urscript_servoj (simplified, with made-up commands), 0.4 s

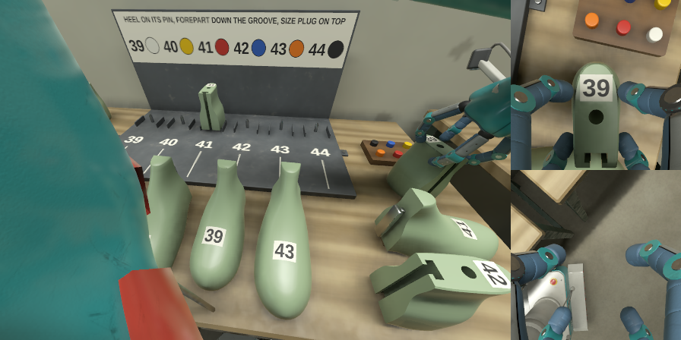R joints 80 89 -85 136 -107 67 29, 383 -325 225, 31 -1 -95, -72 -66 -23, 65, tips 0 -40 123, 39 0 123, 0 39 123, -39 0 123. L joints 77 9 -74 53 -121 91 71, 556 64 115, 20 30 -93, 95 16 25, 51, tips 0 32 123, 32 0 123, 0 -33 123, -33 0 123. Torso joints 512. Base. Head 51 43. Camera 128 64 311, 46 57 -68, 78 -63 0
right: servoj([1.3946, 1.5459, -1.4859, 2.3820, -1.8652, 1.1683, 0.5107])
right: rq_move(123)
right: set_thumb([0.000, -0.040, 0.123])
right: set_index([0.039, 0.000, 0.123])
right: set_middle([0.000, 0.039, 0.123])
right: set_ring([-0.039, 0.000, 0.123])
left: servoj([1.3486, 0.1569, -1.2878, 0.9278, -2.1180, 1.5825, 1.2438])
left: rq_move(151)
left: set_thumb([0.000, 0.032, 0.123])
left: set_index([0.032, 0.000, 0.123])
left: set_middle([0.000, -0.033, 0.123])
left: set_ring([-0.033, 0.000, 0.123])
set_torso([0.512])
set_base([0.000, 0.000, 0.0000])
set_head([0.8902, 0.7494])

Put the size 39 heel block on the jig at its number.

right: servoj([1.3946, 1.5440, -1.4860, 2.3786, -1.8640, 1.1679, 0.5087])
right: rq_move(121)
right: set_thumb([0.000, -0.039, 0.123])
right: set_index([0.040, 0.000, 0.123])
right: set_middle([0.000, 0.040, 0.123])
right: set_ring([-0.040, 0.000, 0.123])
left: servoj([1.3308, 0.1355, -1.3014, 0.8896, -2.1295, 1.5509, 1.2359])
left: rq_move(195)
left: set_thumb([0.000, 0.009, 0.114])
left: set_index([0.000, 0.000, 0.108])
left: set_middle([0.000, -0.001, 0.108])
left: set_ring([0.000, 0.000, 0.108])
set_base([0.000, 0.000, 0.0003])
